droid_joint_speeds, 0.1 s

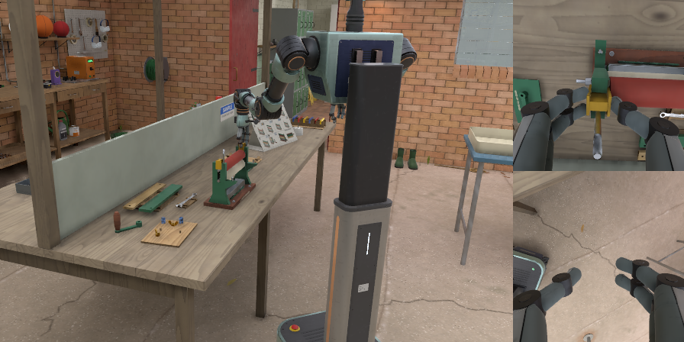R joints 40 4 71 -10 -102 56, 637 -321 319, 13 -22 -97, 47 -84 26, 42, tips 0 -30 145, 12 29 146, -12 28 146. L joints 38 -1 58 -1 -96 -39, 611 223 222, 0 -1 -100, -77 64 -1, 23, tips 0 21 145, 12 -20 146, -12 -20 146. Torso joints 942. Base. Camera -1476 989 800, 88 -36 -31, -37 -93 3

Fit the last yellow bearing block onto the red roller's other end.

[0.00, 0.00, 0.00, 0.00, 0.00, 0.00, 0.67, 0.000, 0.000, 0.000, 0.000, 0.000, 0.000, 0.000, 0.000, 0.000, 0.00, 0.00, -0.03, 0.00, 0.04, 0.00, 0.93, 0.000, 0.000, 0.000, 0.000, 0.000, 0.000, 0.000, 0.000, 0.000, 0.000, 0.000, 0.000, 0.00]
